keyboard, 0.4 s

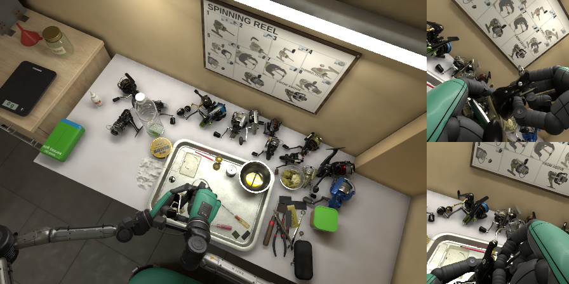R -53 841 155, -25 90 35, 51 -18 84, 0, tips 17 39 104, 20 50 105, 6 44 67, -10 41 59, -21 40 54. L -54 867 127, 99 5 -15, -15 0 -99, 75, tips 16 -3 125, 22 -96 125, 5 -89 125, -10 -43 55, -22 -42 51. Base. Camera 1039, 0 93 36, 100 0 0

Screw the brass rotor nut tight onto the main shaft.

R> w2 thumb 0 1 0 index 0 -1 -1 middle 0 1 -4 ring 0 1 -3 little 0 1 -2 L> x15 thumb -2 0 -1
